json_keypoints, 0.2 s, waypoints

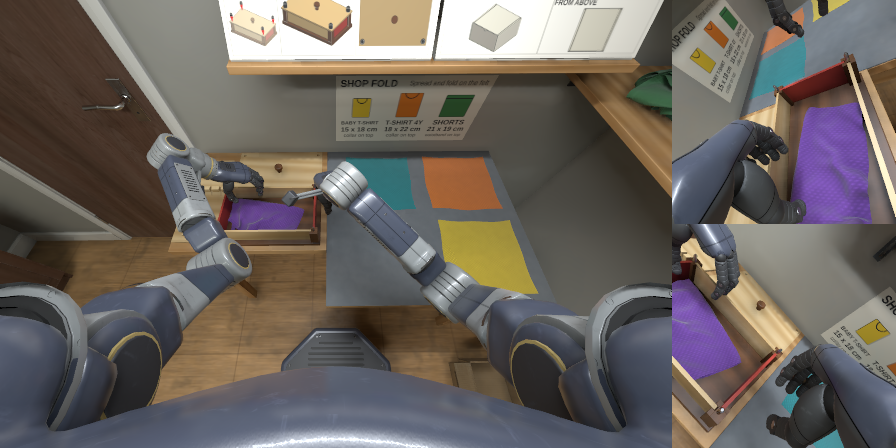R 487 32 166, 0 0 -100, 96 27 0, 34, tips 14 21 124, 22 70 127, 4 69 126, -13 71 123, -28 73 110. L 552 277 113, 0 0 -100, -43 90 0, 59, tips 15 -10 124, 21 -85 126, 4 -83 125, -13 -85 122, -27 -85 109. Base. Head 0 60. Camera 101 1 724, 50 0 -87, 0 -100 0
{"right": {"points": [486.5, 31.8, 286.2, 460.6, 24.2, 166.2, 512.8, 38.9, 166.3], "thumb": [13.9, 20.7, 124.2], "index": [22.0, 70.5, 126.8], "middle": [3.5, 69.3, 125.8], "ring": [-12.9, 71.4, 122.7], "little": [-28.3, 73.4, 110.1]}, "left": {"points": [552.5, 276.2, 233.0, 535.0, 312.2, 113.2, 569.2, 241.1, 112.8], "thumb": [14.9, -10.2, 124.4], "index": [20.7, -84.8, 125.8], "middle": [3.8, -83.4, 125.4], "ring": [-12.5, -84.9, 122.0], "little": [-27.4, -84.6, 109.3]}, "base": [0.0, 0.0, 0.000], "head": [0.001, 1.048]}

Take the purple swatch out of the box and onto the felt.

{"right": {"points": [494.7, 56.6, 279.6, 463.2, 47.6, 159.6, 526.2, 64.8, 159.6], "thumb": [14.9, 16.4, 124.1], "index": [21.5, 77.1, 126.1], "middle": [4.4, 77.0, 125.5], "ring": [-12.8, 77.4, 121.2], "little": [-27.3, 79.4, 109.1]}, "left": {"points": [547.7, 279.9, 228.1, 529.0, 310.2, 108.2, 565.3, 250.2, 107.9], "thumb": [14.9, -14.2, 124.4], "index": [20.7, -80.8, 125.8], "middle": [3.8, -77.6, 125.4], "ring": [-12.5, -79.9, 122.0], "little": [-27.5, -80.6, 109.3]}}
